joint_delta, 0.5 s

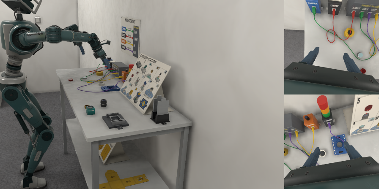R joints 112 62 -116 102 79 -58 44, 555 -328 172, 50 1 -87, 0 -100 -1, 78. L joints 69 42 -59 113 65 -98 50, 487 165 174, 34 -7 -94, -18 -98 1, 79. Torso joints 415. Base. Camera 68 -2061 572, 38 87 -32, 92 -39 4

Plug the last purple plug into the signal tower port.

R520527506542498469509503 L500500500500500500500500 B500500500
